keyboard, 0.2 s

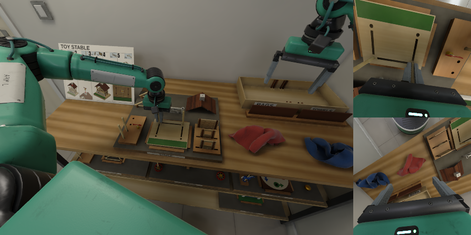R 339 259 387, 0 100 1, -90 0 44, 110. L -80 510 475, 0 100 0, -99 0 14, 7. Camera 573, 0 72 69, 100 0 0

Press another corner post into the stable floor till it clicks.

L> f10 x7
